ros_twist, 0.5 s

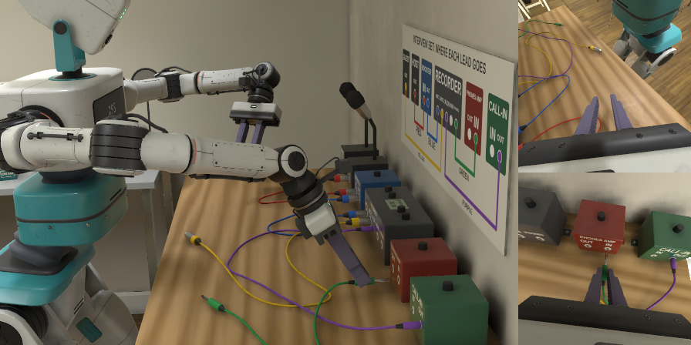R 672 -239 44, 51 7 -86, 13 -99 0, 13. L 377 317 113, -21 -58 -79, -94 34 0, 29. Base. Camera 652 -1472 598, -12 95 -27, 99 12 -4

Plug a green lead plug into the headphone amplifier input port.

right_twist: {linear: {x: 0.039, y: 0.003, z: 0.000}, angular: {x: 0.00, y: 0.00, z: -0.02}}
right_gripper: {position: 0.000}
left_twist: {linear: {x: 0.000, y: 0.000, z: 0.000}, angular: {x: 0.00, y: 0.00, z: 0.00}}
left_gripper: {position: 0.029}
cmd_vel: {linear: {x: 0.000, y: 0.000}, angular: {z: 0.000}}
